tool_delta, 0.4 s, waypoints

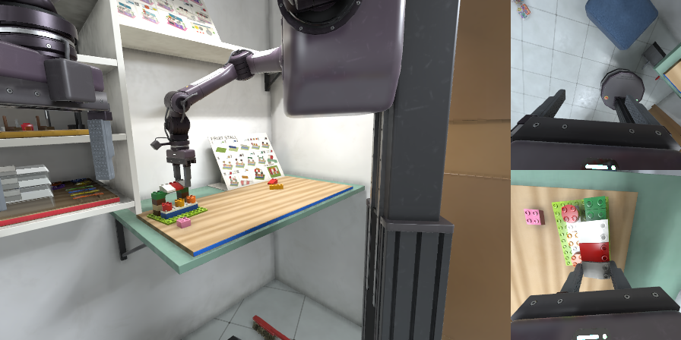R -269 193 878, 0 100 0, -78 -1 62, 47. L -205 49 251, 0 100 0, 19 0 98, 110. Base. Camera 308, -1 17 98, 100 4 0

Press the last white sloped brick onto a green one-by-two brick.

R499499510500500500490 L499500500 B500500500
